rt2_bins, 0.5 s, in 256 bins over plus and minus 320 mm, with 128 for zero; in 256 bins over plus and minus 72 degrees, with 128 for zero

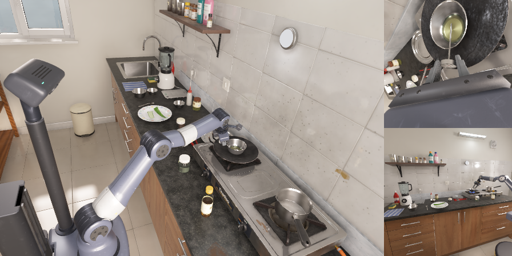R 732 240 211, 39 34 -85, -14 -90 -42, 37. Base. Camera 115 -659 931, 37 77 -53, 92 -39 8

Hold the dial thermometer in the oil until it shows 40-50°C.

0 128 128 128 128 128 128 191 128 128 128
